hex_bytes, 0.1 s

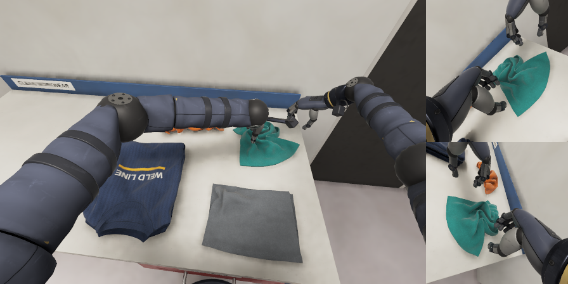R 329 522 556, -4 100 3, -80 -5 59, 40, tips 15 19 124, 21 75 125, 4 75 125, -13 76 122, -28 77 109. L 152 521 497, 2 100 5, -26 5 -96, 44, tips 15 -17 124, 21 -76 125, 4 -76 125, -12 -77 122, -28 -79 109. Base. Head 6 49. Camera 1474, 0 75 66, 100 0 0

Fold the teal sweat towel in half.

7FC7FB8368008008009428008008008008008008008008008008008008008008007FF8018348008008008B5800800800800800800800800800800800800800800800800800800800800
